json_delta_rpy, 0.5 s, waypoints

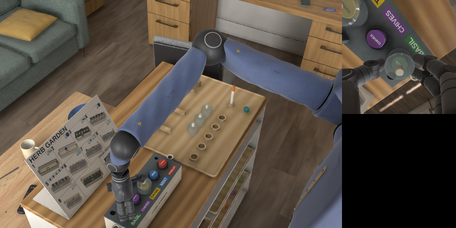R 713 267 131, 0 0 -100, -72 69 0, 47, tips 0 -36 177, 15 33 178, -15 34 178. Base. Camera 131 930 1407, 37 -63 -68, -86 -51 0

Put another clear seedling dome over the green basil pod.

{"arm": {"position": {"x": -0.5, "y": 0.0, "z": -3.0}, "rotation": {"roll": 0.1, "pitch": -0.1, "yaw": 0.0}, "grip": 0.39, "thumb": {"thumb_x": 0.0, "thumb_y": -5.7, "thumb_z": 0.1}, "index": {"index_x": 0.0, "index_y": 8.1, "index_z": 0.1}, "middle": {"middle_x": 0.0, "middle_y": 6.1, "middle_z": 0.1}}}
